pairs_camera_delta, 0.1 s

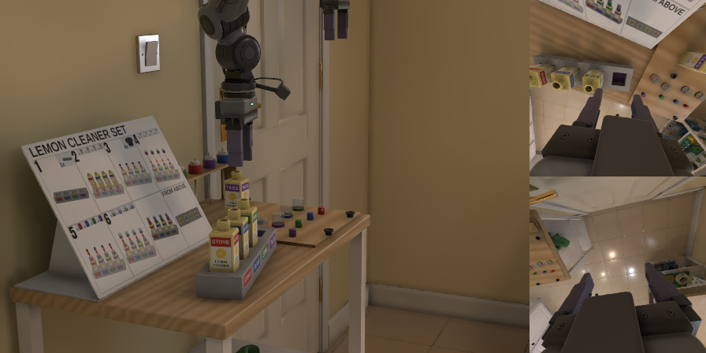R 205 -405 2334, 1 98 21, 43 -20 88, 94. L -49 -38 1632, 2 98 21, 26 -21 94, 54. Base. Camera 505, -1 -98 -21

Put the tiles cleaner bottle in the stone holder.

R: position x=+0 y=+0 z=+0 | L: position x=-5 y=-5 z=+51 rotation rx=+0.0 ry=+2.0 rz=+0.4 | base forward=+0 left=+0 turn_left=+0.0
